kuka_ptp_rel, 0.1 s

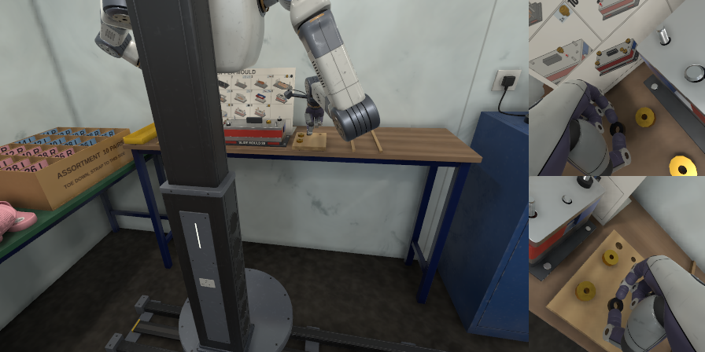R joints -12 28 -10 118 17 -71 15, 404 -249 869, -13 -2 -99, 98 12 -14, 6, tips 18 32 106, 18 62 107, 7 45 63, -10 41 57, -22 41 51. L joints 70 48 -118 105 25 -46 87, 474 211 852, -14 1 -99, -98 11 14, 6, tips 18 -32 106, 18 -62 107, 6 -45 63, -10 -41 57, -22 -42 51. Torso joints 845. Base. Camera -680 -310 1234, 87 21 -45, 21 -98 -5

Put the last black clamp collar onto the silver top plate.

R: PTP_REL {A1 1.63, A2 0.70, A3 -0.09, A4 2.42, A5 1.67, A6 -3.27, A7 -0.28}
R: GRIP(0.0)
R: SET_ring({ring_x -1.0, ring_y 0.4, ring_z -0.2})
L: PTP_REL {A1 2.30, A2 1.23, A3 0.34, A4 2.52, A5 2.35, A6 -1.02, A7 -2.34}
L: GRIP(0.0)
L: SET_ring({ring_x 0.6, ring_y -1.2, ring_z -1.2})
